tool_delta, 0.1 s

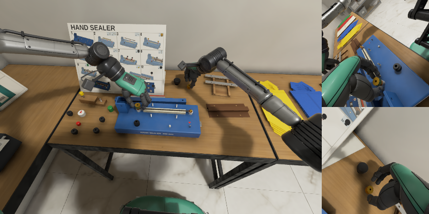R 138 454 507, 0 100 1, -19 -1 98, 33, tips 15 23 124, 24 71 125, 6 71 125, -10 40 66, -21 39 59. L -96 415 334, -1 100 0, -98 -1 21, 26, tips 16 -26 125, 24 -67 125, 6 -67 125, -10 -39 62, -21 -38 57. Base. Head 4 43. Camera 495, -1 79 62, 100 1 0

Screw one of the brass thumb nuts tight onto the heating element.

R500500500500500500501t500500500m500500500r500500500l500500500 L499499500501499446500t500500499i500501500m500500500r500500501l500500501 B500500500
